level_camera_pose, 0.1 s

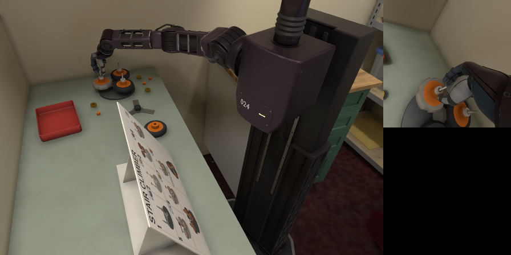R -395 638 1116, 0 100 -1, -76 0 65, 28, tips 13 19 105, 20 60 105, 5 60 106, -8 34 56, -18 33 50. Base. Camera 746, 2 65 76, 100 -2 0
R401660529500600499424500565028t500500500i500500500m500500500r500500500l500500500 B500500500

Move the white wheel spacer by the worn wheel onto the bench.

R401664529500600500424500565020t500506500i500494500m500494500r500500499l500500499
